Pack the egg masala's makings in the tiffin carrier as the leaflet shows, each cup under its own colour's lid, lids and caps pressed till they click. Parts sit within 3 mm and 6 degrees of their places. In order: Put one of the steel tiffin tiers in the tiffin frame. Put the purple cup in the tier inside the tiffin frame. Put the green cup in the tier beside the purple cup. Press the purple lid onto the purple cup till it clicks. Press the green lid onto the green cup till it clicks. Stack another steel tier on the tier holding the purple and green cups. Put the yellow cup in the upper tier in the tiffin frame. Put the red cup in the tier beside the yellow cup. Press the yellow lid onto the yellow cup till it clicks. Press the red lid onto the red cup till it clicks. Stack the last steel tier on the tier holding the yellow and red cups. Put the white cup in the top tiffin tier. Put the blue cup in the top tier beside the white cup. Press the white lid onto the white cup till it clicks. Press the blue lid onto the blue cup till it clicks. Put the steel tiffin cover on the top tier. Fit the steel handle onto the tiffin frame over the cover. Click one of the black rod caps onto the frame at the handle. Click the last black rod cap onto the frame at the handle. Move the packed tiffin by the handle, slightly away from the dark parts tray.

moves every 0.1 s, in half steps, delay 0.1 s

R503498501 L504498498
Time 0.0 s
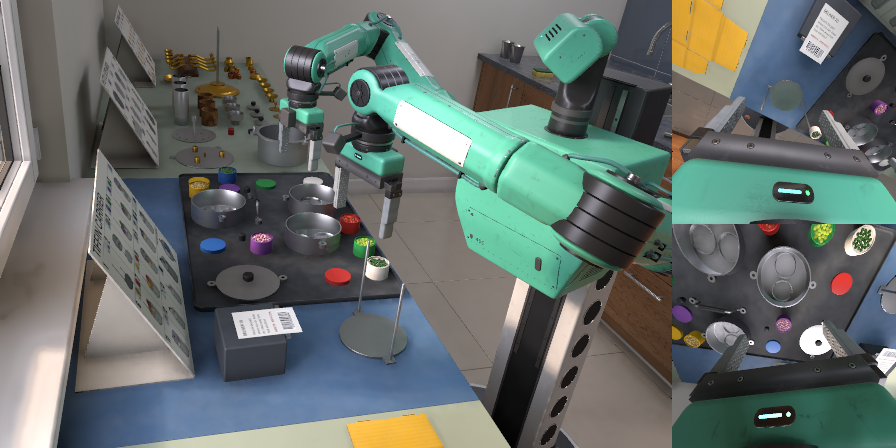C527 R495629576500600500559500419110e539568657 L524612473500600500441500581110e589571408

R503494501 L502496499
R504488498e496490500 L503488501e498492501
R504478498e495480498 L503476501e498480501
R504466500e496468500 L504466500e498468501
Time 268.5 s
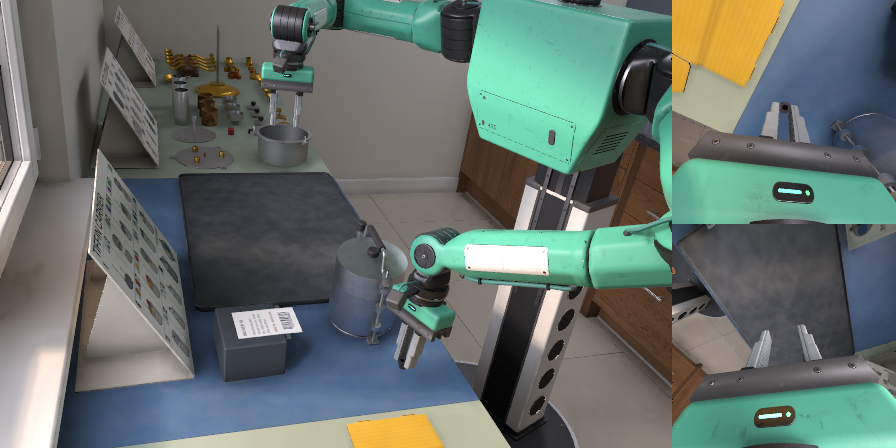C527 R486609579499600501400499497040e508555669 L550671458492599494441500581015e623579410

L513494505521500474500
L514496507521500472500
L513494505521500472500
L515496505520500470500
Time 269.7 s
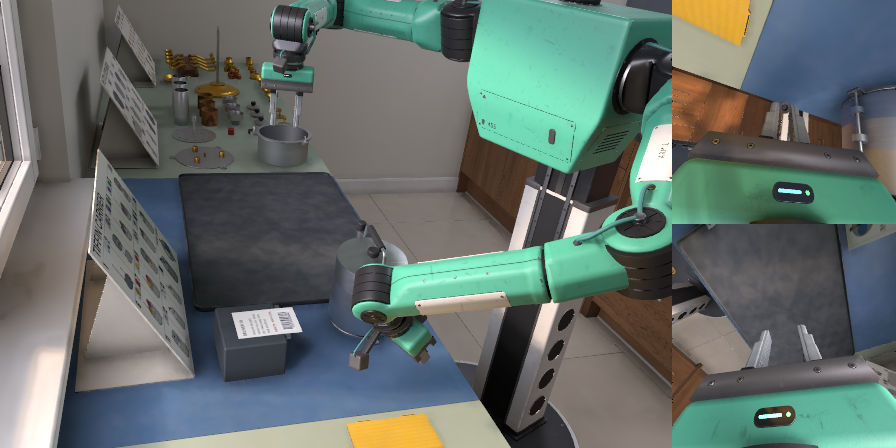C527 R486609579499600501400499497040e508555669 L557670462551577537441500581015e610586418

L512504503518500475500
L512506503516500476500
L510506502517500478500
L510508502517500478500
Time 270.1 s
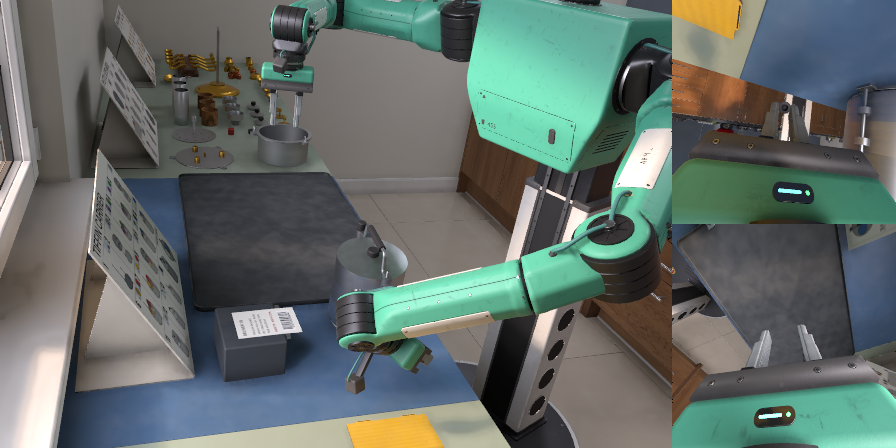C527 R486609579499600501400499497040e508555669 L559671463564561547441500581015e605592424

L510512502515500479500
L507528501513500484500
L504548500507500491500
L504546500502502495500
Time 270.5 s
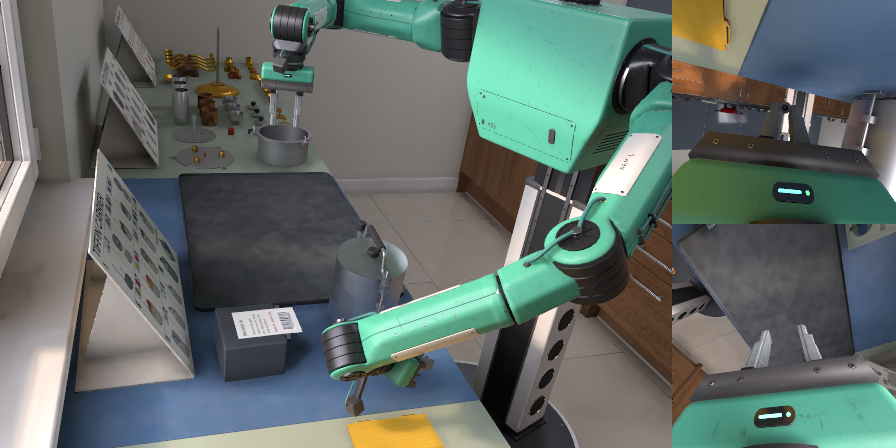C527 R486609579499600501400499497040e508555669 L560674463572545553441500580015e599599433

L504524500
hold
hold
hold
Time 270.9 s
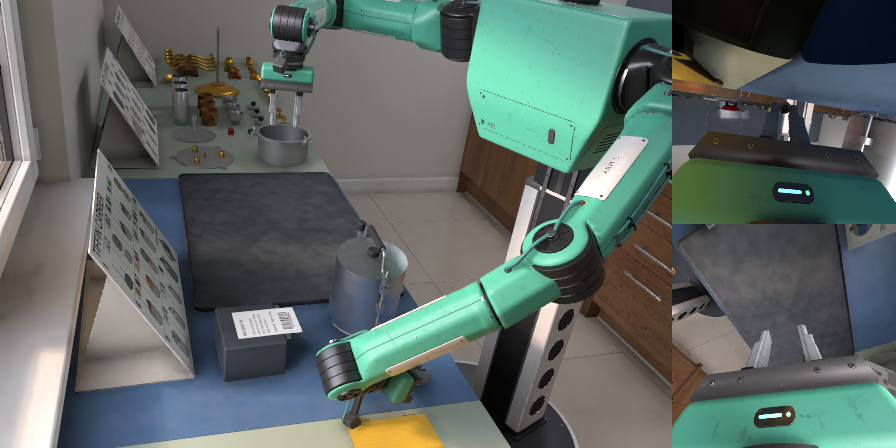C527 R486609579499600501400499497040e508555669 L561681463574542553441501581015e596603439

hold
L503500501
L503504501
L503506501
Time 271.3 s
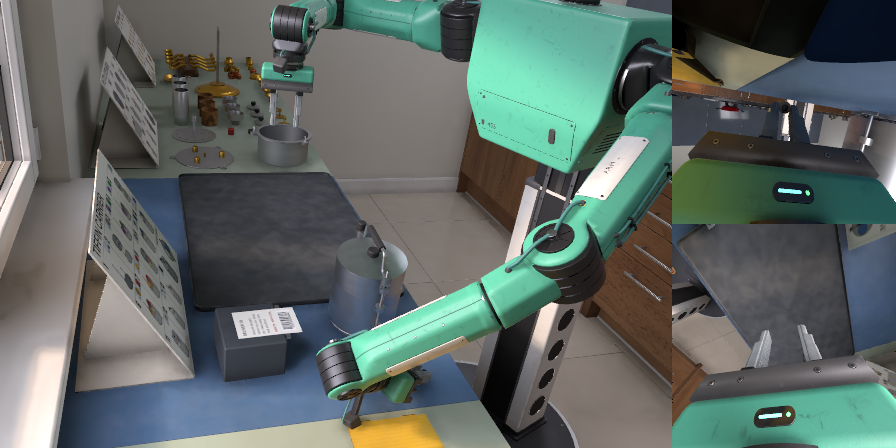C527 R486609579499600501400499497040e508555669 L561681463574542553441501581015e596603439

L504506500
L504504500
L504506500501498502500
hold
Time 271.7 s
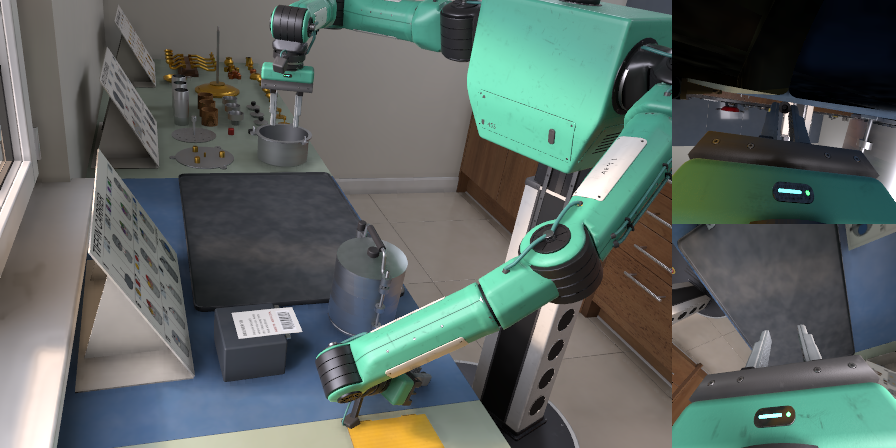C527 R486609579499600501400499497040e508555669 L561682463573542553441500581015e596604440

L503498501500500500500
hold
hold
L504498498
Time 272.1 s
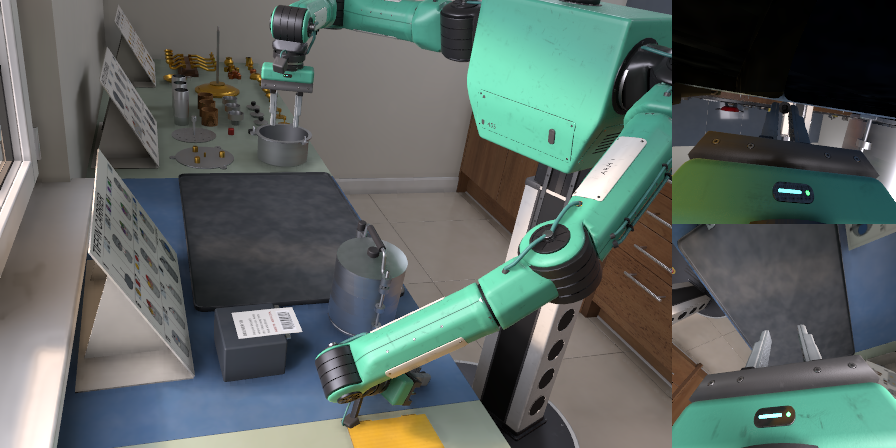C527 R486609579499600501400499497040e508555669 L561682464573542553441500581015e596604440

hold
hold
L504498498500500500517
hold
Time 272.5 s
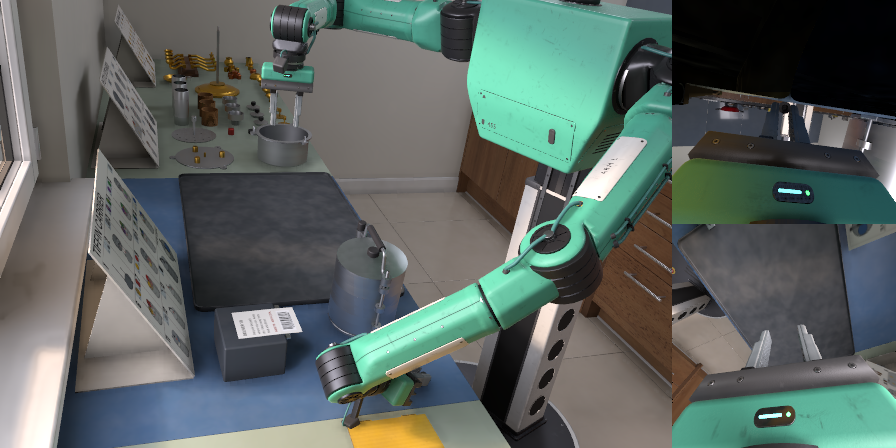C527 R486609579499600501400499497040e508555669 L561682463573542553441500581015e596604440

hold
L503498501
hold
hold
L503498501499500503500
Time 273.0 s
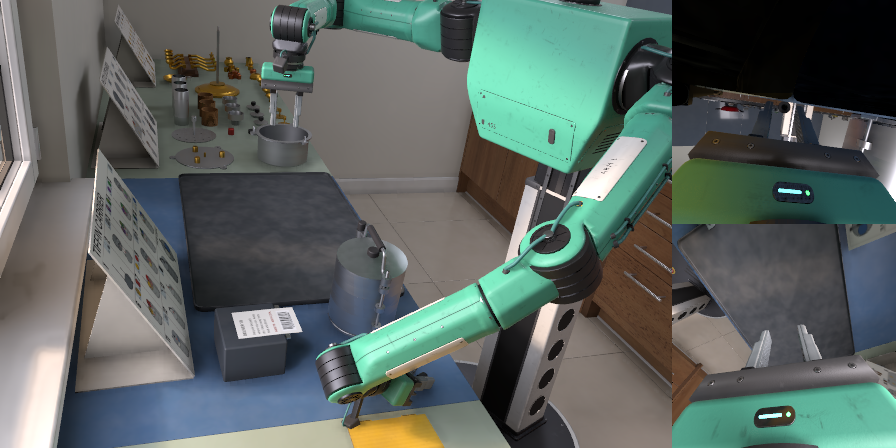C527 R486609579499600501400499497040e508555669 L561682463573542553441500581032e596604440

L503496501493500509500
L504494498487500516500
L504492498487500521500
L502492499485498521500
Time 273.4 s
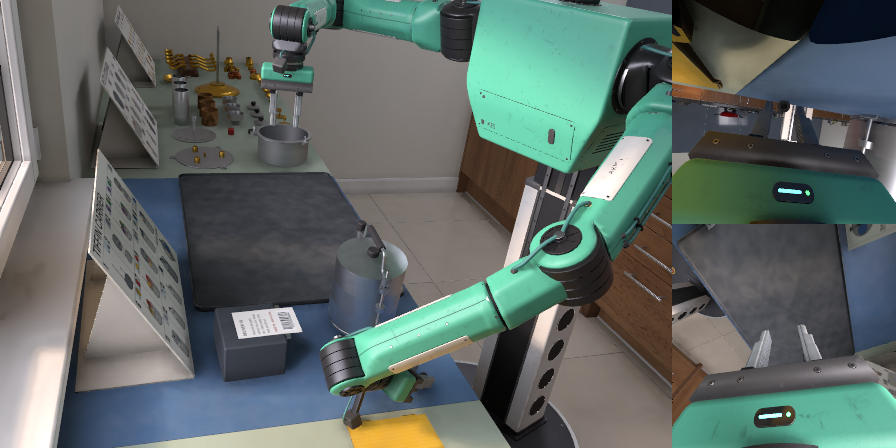C527 R486609579499600501400499497040e508555669 L561682463571549551441501581032e599601435

L503494501485498521500
L502496499485500521500
L502496499484500524500
L502496499482500525500
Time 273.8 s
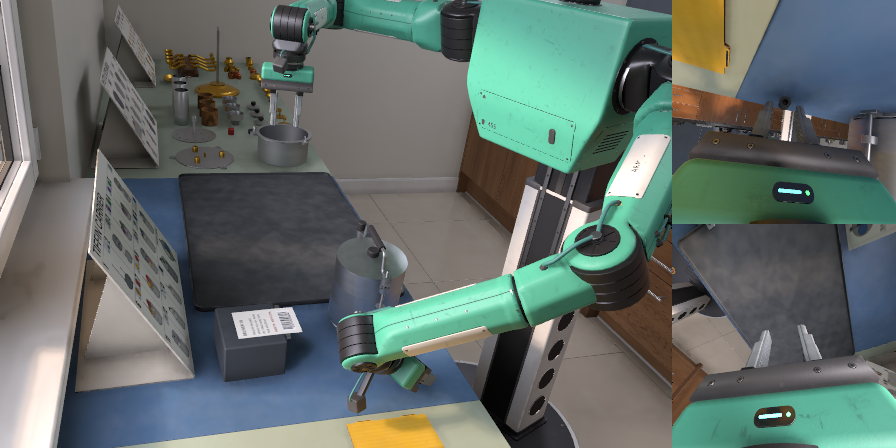C527 R486609579499600501400499497040e508555669 L561681463561565545441500581032e606596426

L502496499480500526500
L503498501480500526500
L502496499481500527500
L502496499481500527500
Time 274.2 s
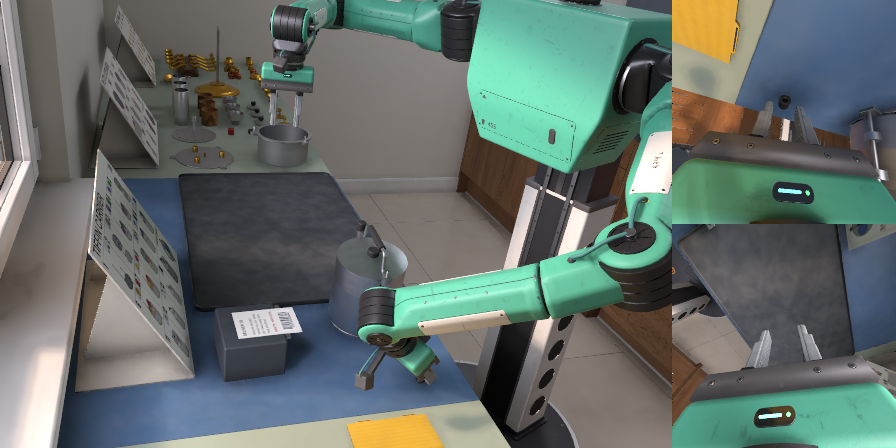C527 R486609579499600501400499497040e508555669 L561681463548581534441500581032e612591419

L504498498479500528500
L504500498478500529500
L502500499479500528500
L503500501479500528500
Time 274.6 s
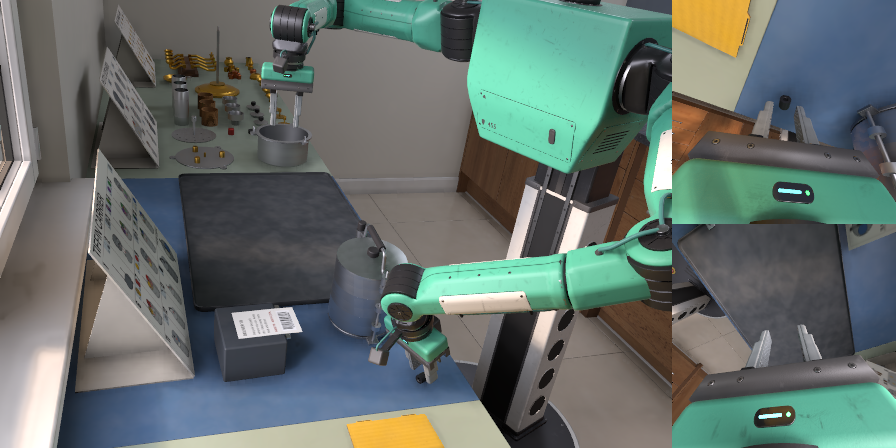C527 R486609579499600501400499497040e508555669 L561681463529593521441501581032e619586414

L504500498479500528500
L502500499479500528500
L502500499479500528500e514492492
L502500499481500527500
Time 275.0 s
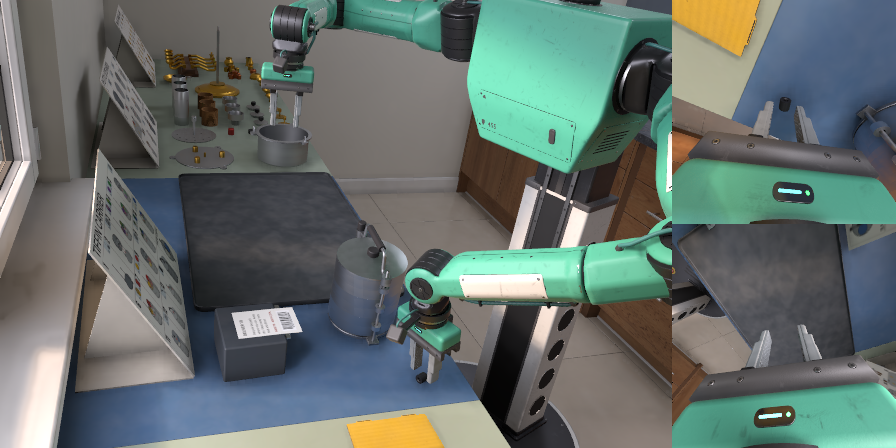C527 R486609579499600501400499497040e508555669 L561681463509599506441500581032e624584411

L502502499482500525500
L504504498482500525500
L502502499482500525500
L503502501483500522500
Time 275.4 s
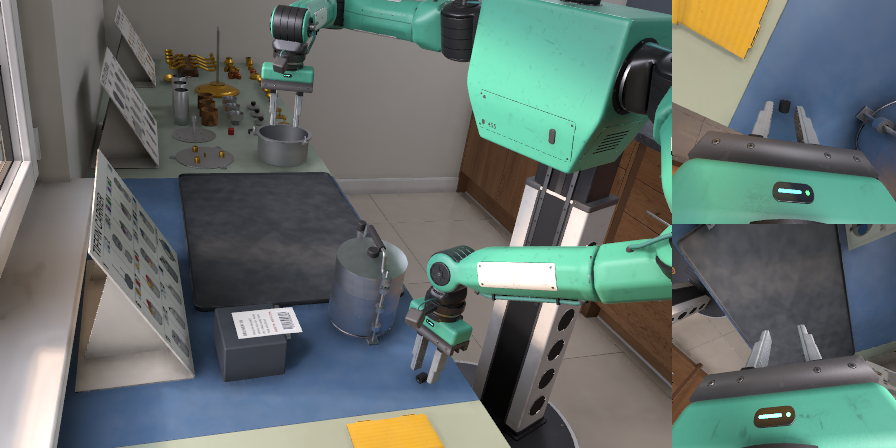C527 R486609579499600501400499497040e508555669 L561681463490599492441500581032e627584410

L504504500484500520500
L502502499485500521500
L502504499485500521500
L502502499486500519500
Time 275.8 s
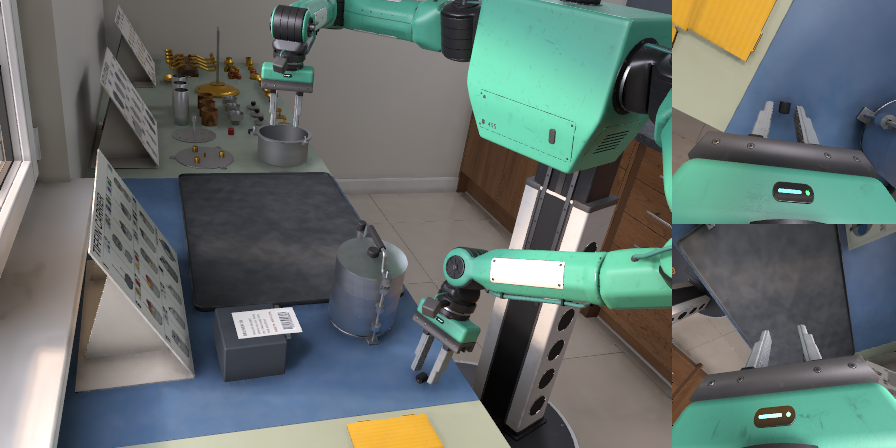C527 R486609579499600501400499497040e508555669 L561682463474595481441500581032e630588411

L503502501492500512500
L502500499
hold
hold
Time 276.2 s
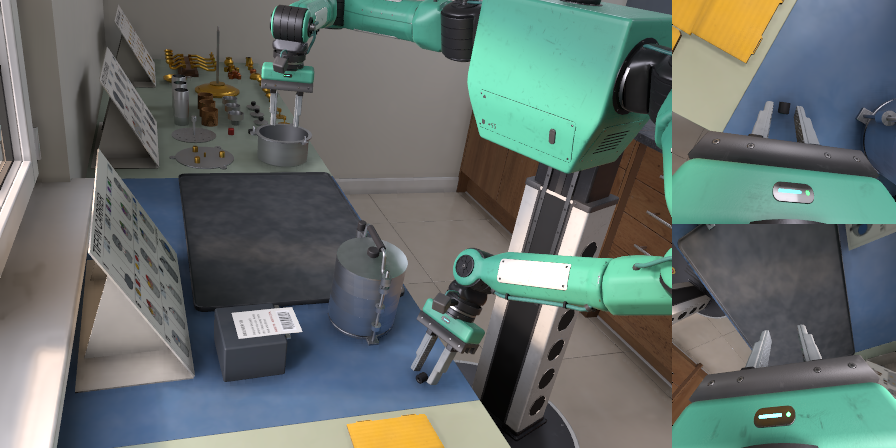C527 R486609579499600501400499497040e508555669 L561682463466591475441499581032e632591412

hold
hold
L504500500
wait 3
L503502501
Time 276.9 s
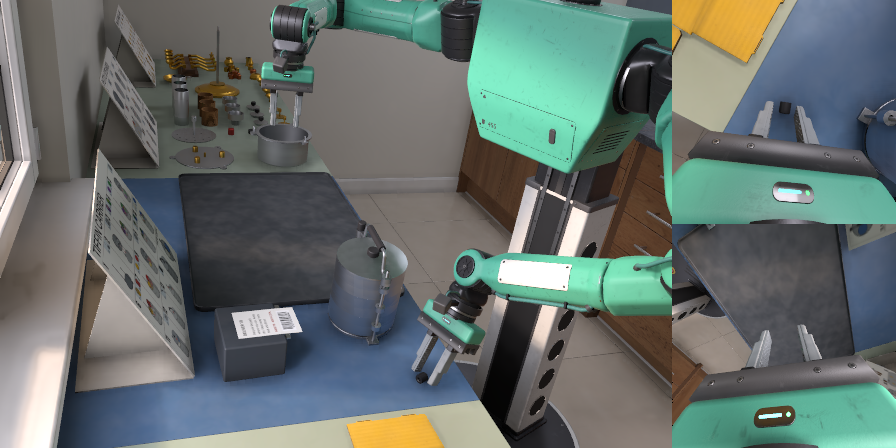C527 R486609579499600501400499497040e508555669 L561683463466591475441499581032e632591412

L503504503
hold
hold
hold
L502498499500500500468
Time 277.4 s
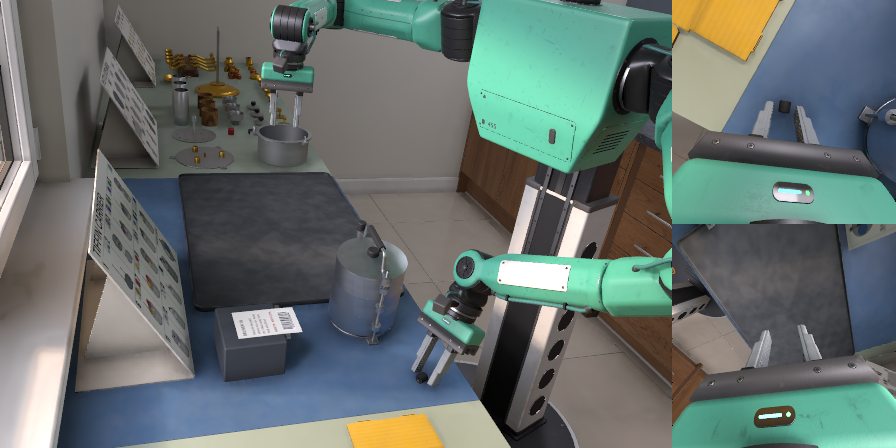C527 R486609579499600501400499497040e508555669 L561683464466591476441499581032e632592412

hold
hold
L503500501
L503490501501500497500
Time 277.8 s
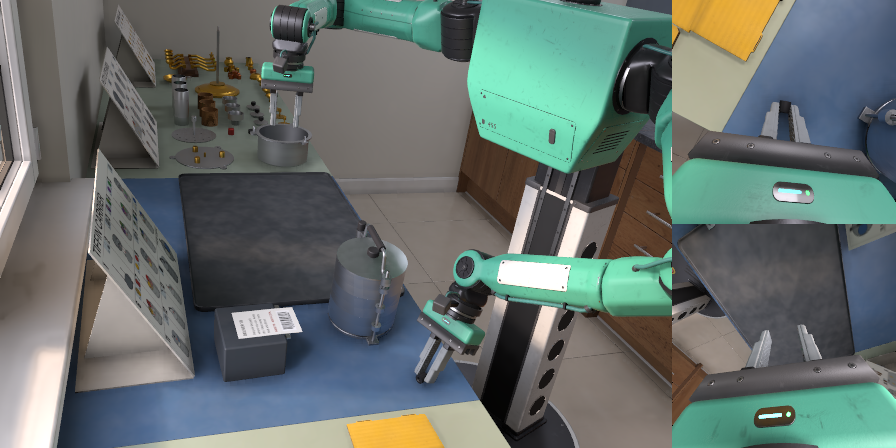C527 R486609579499600501400499497040e508555669 L561683464466591475441500581016e632592412

L502470499504500494500
L501464497506500489500
L499476498511500485500
L499490498516500480500
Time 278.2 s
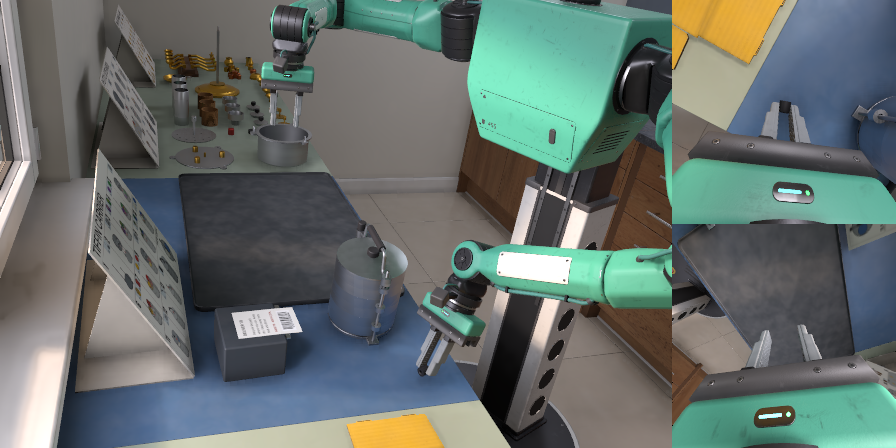C527 R486609579499600501400499497040e508555669 L561678464472593479441501581016e631588411

L499494498516500480500
L500494500517500478500
L499496498517500478500
L499496498519498477500
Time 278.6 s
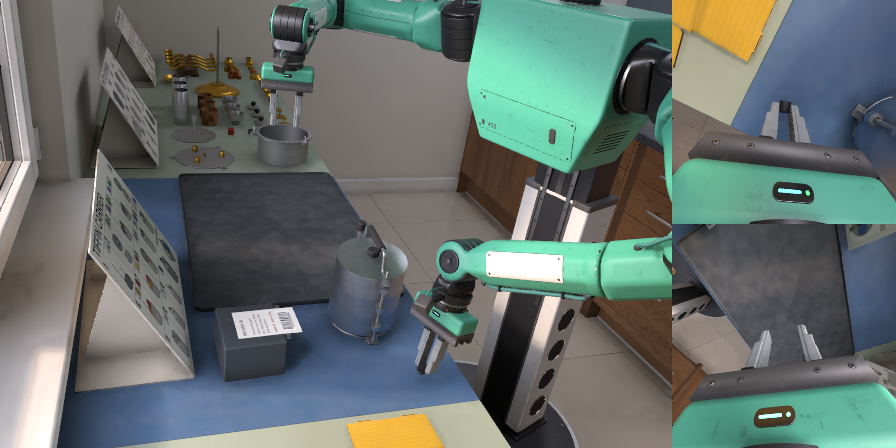C527 R486609579499600501400499497040e508555669 L560677463487599490441500581016e628584410

L499496498518500475500
L499496498520500474500
L499498498520500474500
L499496498520500474500
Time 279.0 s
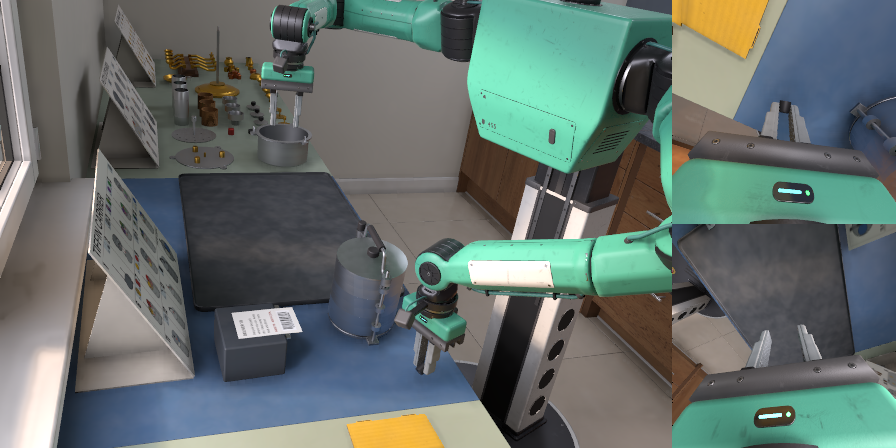C527 R486609579499600501400499497040e508555669 L560677463505600504441500581016e624581410

L499496498521500472500
L499496498521500472500
L499498498521500472500
L499498498521500472500e463510520
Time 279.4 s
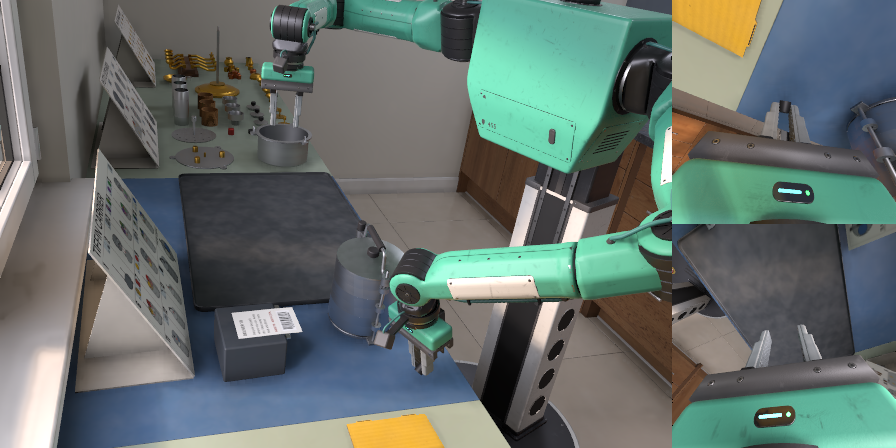C527 R486609579499600501400499497040e508555669 L559677462525595518441500581016e620582412

L499498498521500472500
L497496497521500474500
L499498498521500474500
L499498498520500474500
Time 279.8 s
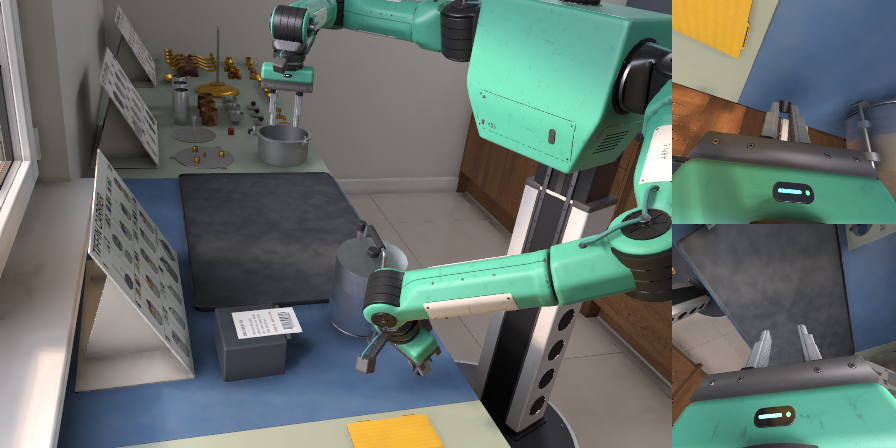C527 R486609579499600501400499497040e508555669 L558676462544584533441500581016e613585417

L499498498518500475500
L498498496518500475500
L498500496516500476500
L498498496517500478500
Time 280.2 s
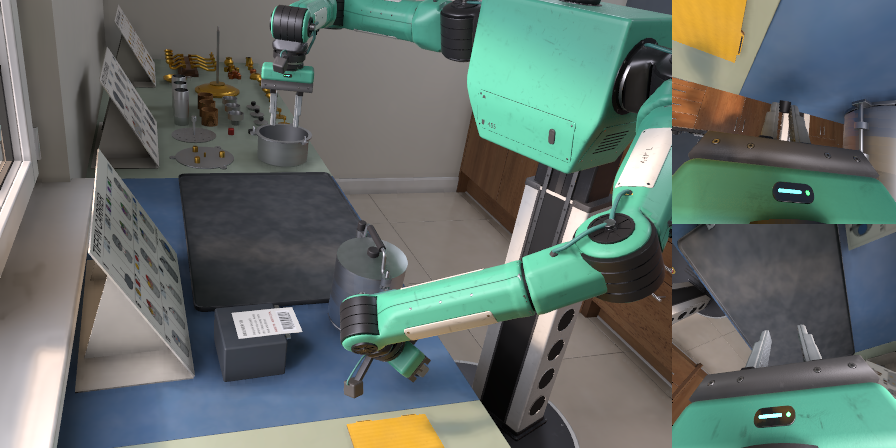C527 R486609579499600501400499497040e508555669 L558676461559568543441500581016e606590423

L499500498517500478500
L498502496515500479500
L498502496514500481500
L499510498513500484500
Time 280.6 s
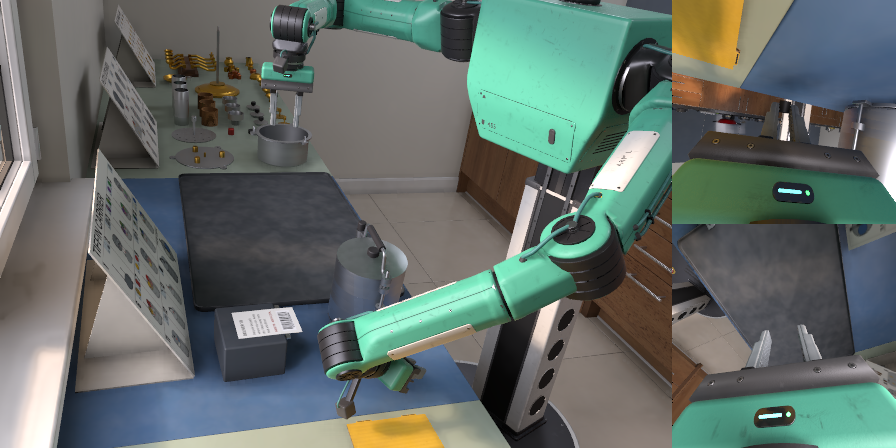C527 R486609579499600501400499497040e508555669 L557677461569552551440500580016e599596432

L499524498509502485500
L502526499507502491500
L503512501
L504502500500500500500
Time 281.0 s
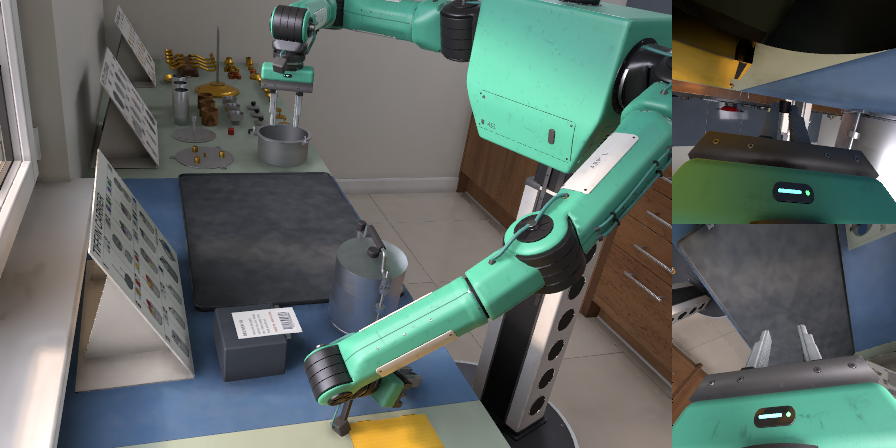C527 R486609579499600501400499497040e508555669 L556681460573542554441500581016e591603444

hold
L504498498
hold
hold
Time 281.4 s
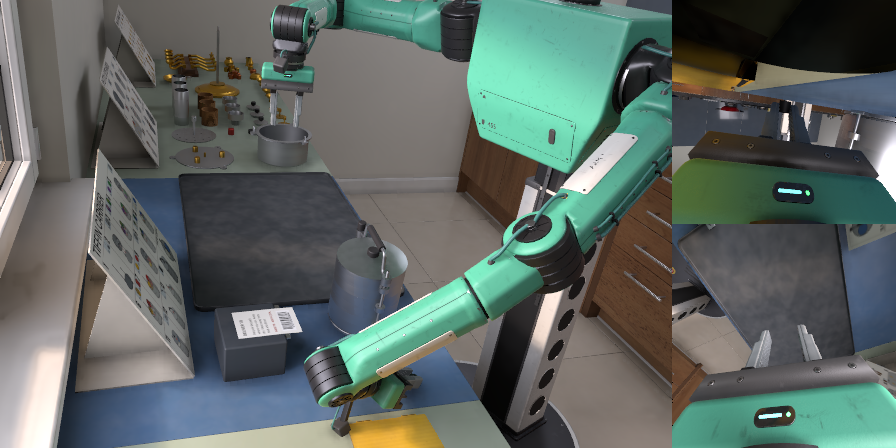C527 R486609579499600501400499497040e508555669 L556681460573542554441500581016e591603445

hold
hold
L504496500
hold
hold
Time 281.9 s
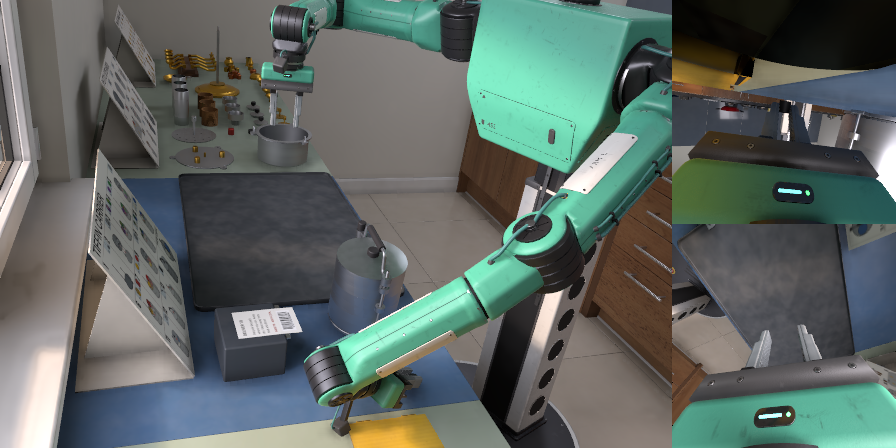C527 R486609579499600501400499497040e508555669 L556681460573542554441500581016e591603445

hold
L504498500
L504502500
L504504500
L503504503
L503504503
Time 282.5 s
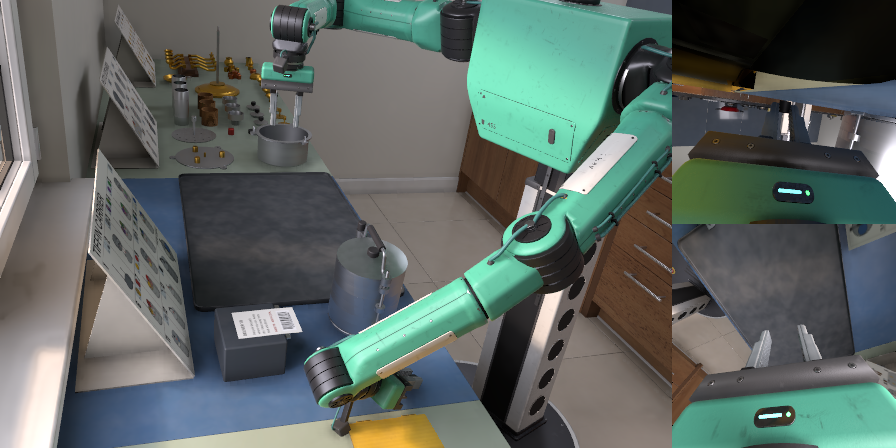C527 R486609579499600501400499497040e508555669 L556682460573542554441500580016e591604446

L504504500
L504498500
hold
hold
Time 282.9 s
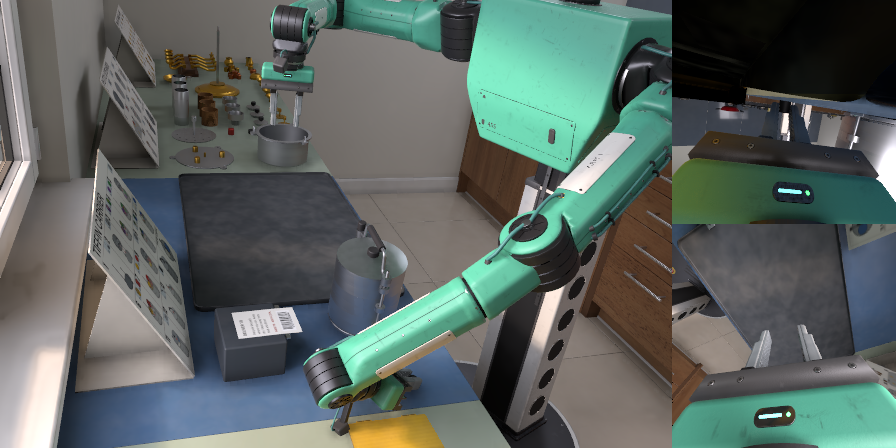C527 R486609579499600501400499497040e508555669 L556682460573542554441500581016e590604447

hold
hold
hold
L504498500500500500517
hold
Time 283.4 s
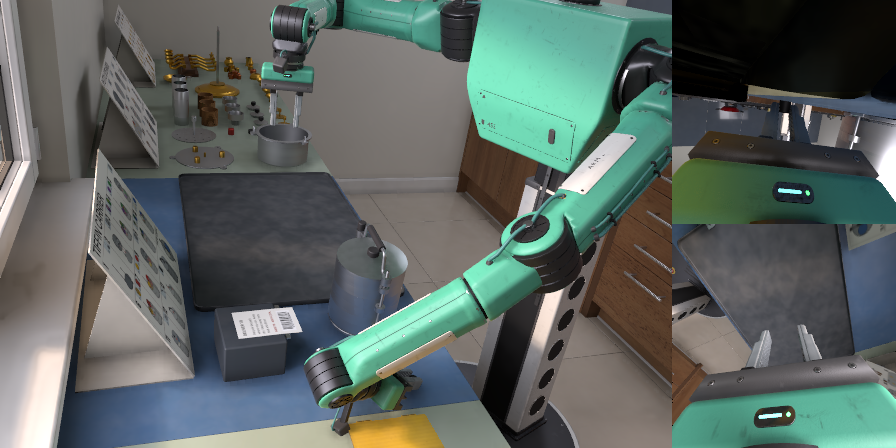C527 R486609579499600501400499497040e508555669 L556682460573542554441500581016e590604446

hold
hold
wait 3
L502496499494500507500
L502494499489500515500
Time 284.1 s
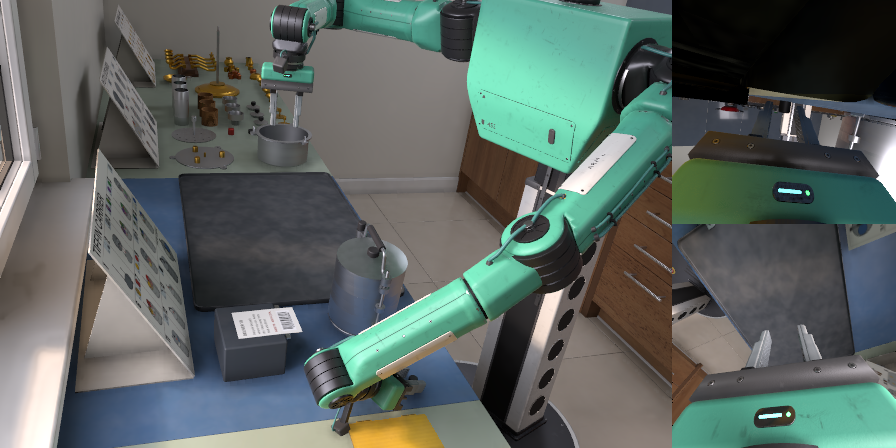C527 R486609579499600501400499497040e508555669 L556682460573543553441500581033e590604446

L504494498485500521500
L504496500483500522500
L502496499483500522500
L502496499484500524500
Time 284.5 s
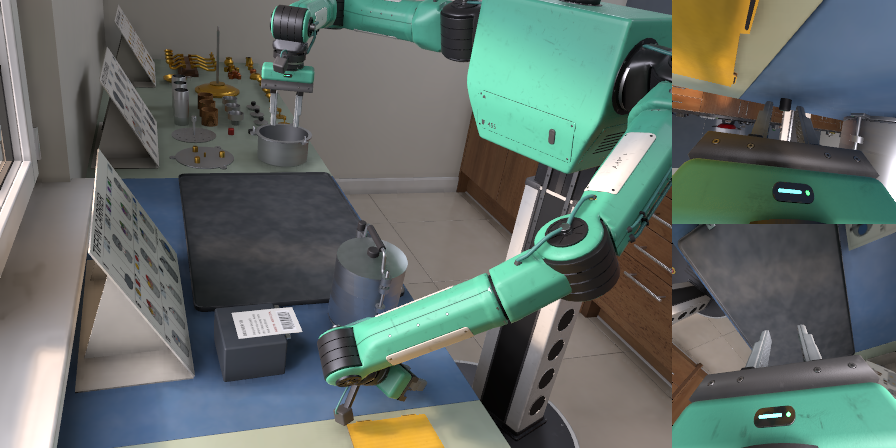C527 R486609579499600501400499497040e508555669 L556682460566559547441501581033e598598434

L502496499483500527500
L502498499481498527500
L502498499479498528500
L502498499479500528500
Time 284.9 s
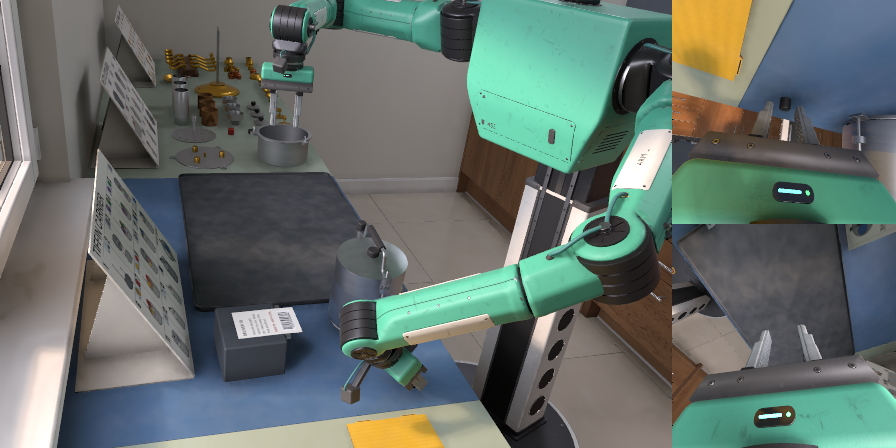C527 R486609579499600501400499497040e508555669 L556681460552576538441500581033e605592424

L503500501479500528500
L502502499479500528500
L502502499479500528500
L502502499479500528500
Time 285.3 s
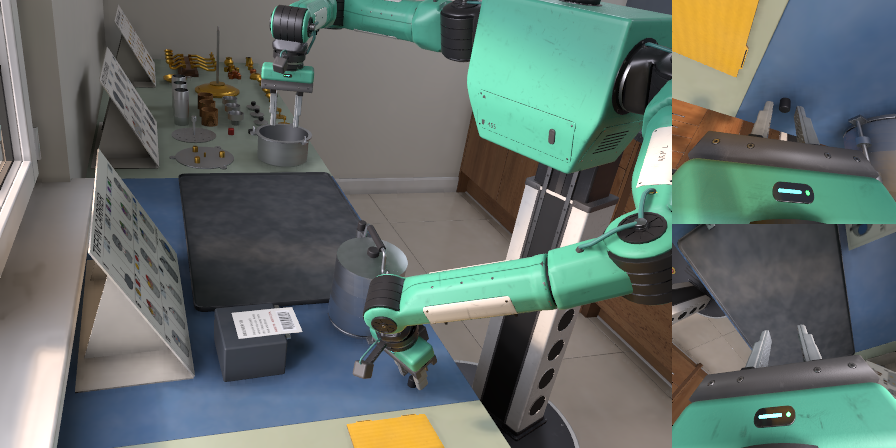C527 R486609579499600501400499497040e508555669 L556682460534591525441501581033e613587417

L502502499481500527500
L504502498482500525500
L504504498482500525500
L503504501483500522500e510490492
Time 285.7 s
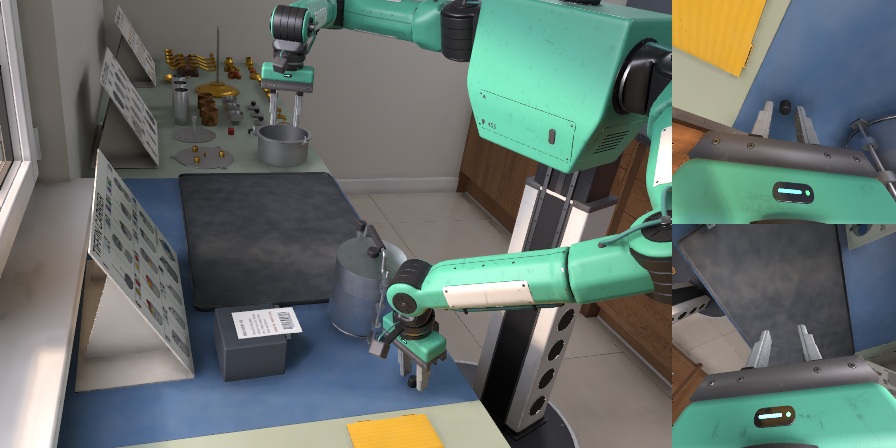C527 R486609579499600501400499497040e508555669 L556682460516598511441500581033e618583413

L502504499485500521500
L502504499486500519500
L504502500490500513500
L503500501
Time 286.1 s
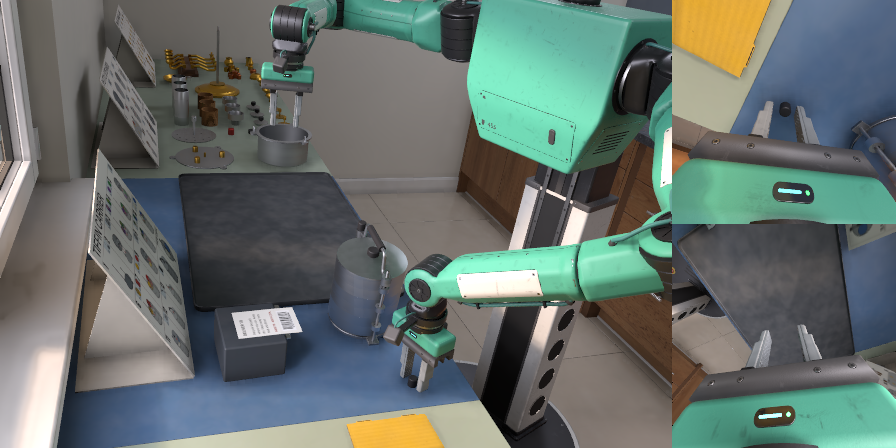C527 R486609579499600501400499497040e508555669 L556684460501600501441500581033e621582412

hold
hold
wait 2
L502500499
L501502502
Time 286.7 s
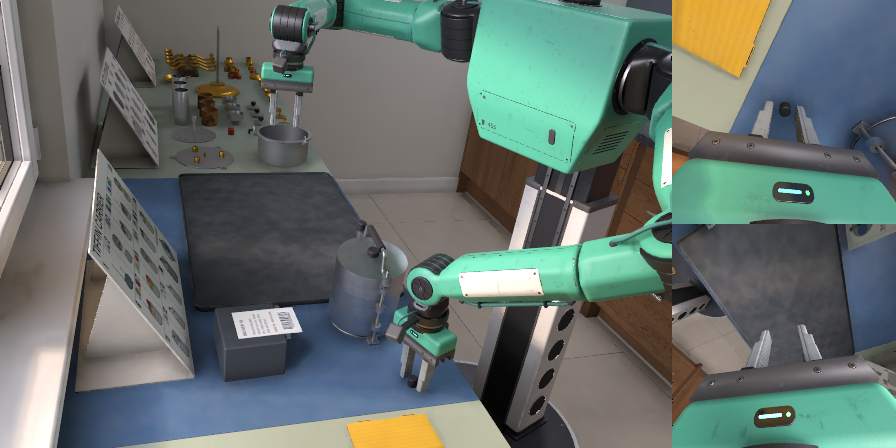C527 R486609579499600501400499497040e508555669 L556684460500600500441500581033e621582412

hold
hold
hold
hold
L502498499500500500468
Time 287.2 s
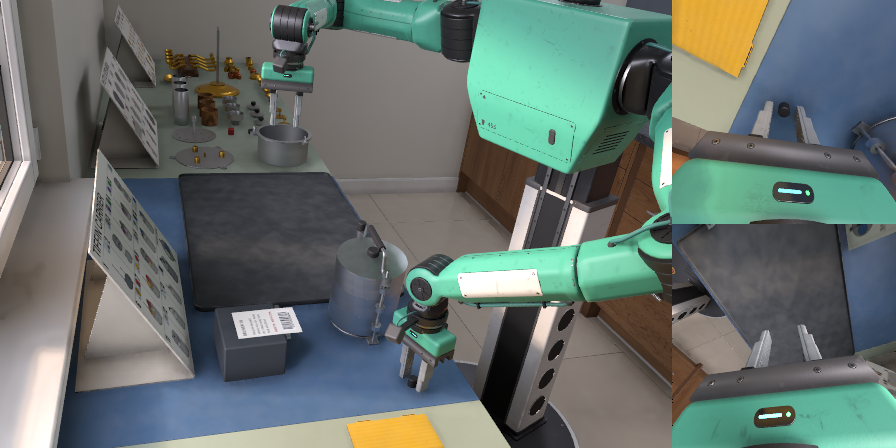C527 R486609579499600501400499497040e508555669 L556684460500600500441500581033e621582412

hold
hold
hold
L502496499
L502480499
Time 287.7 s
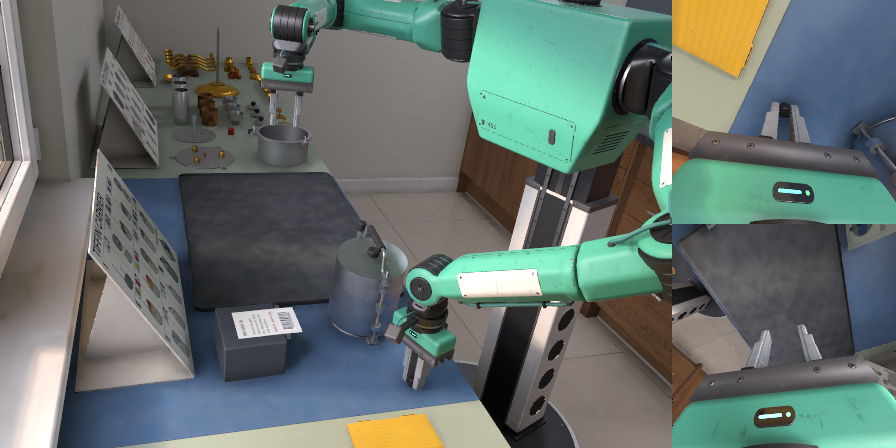C527 R486609579499600501400499497040e508555669 L556684460500600500441500581016e621582412

L502460499
L502432499
L504410498
L503396501
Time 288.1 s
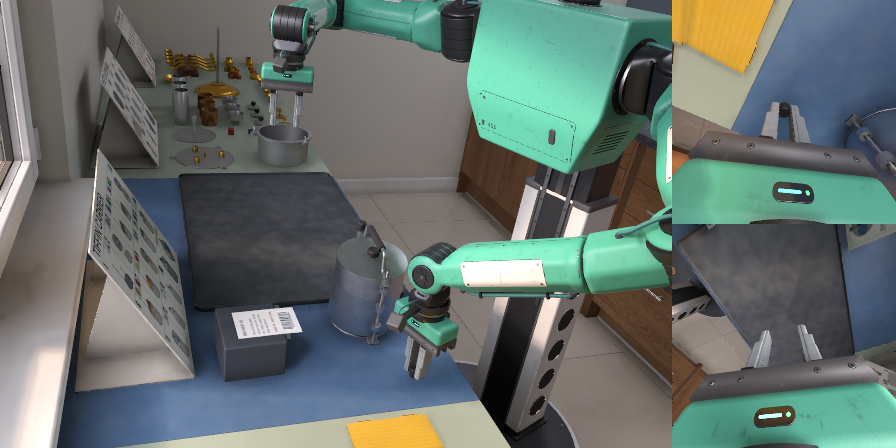C527 R486609579499600501400499497040e508555669 L556676460500600500441500581016e622578410

L503396501
L503410501500496500500
L502426499500488500500e505460491
L502440499500478500500
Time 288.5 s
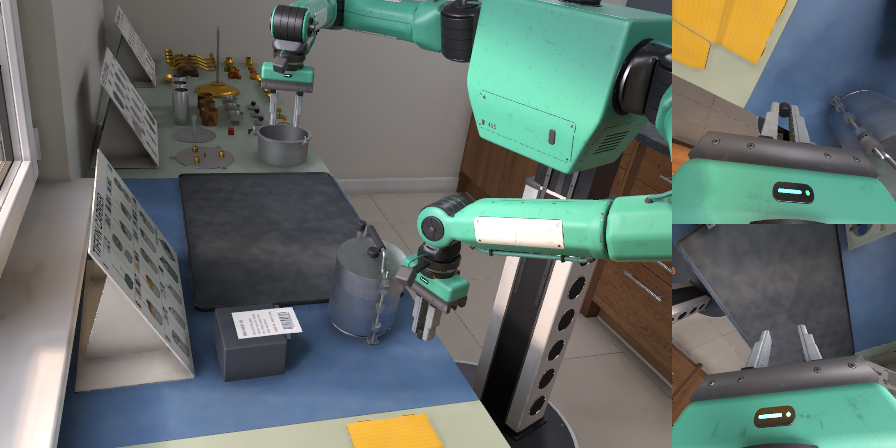C527 R486609579499600501400499497040e508555669 L556655460500600500440500580016e625568406

L500446500502468499500
L502450504502462499500
L500450504500460500500
L497450508500462500500
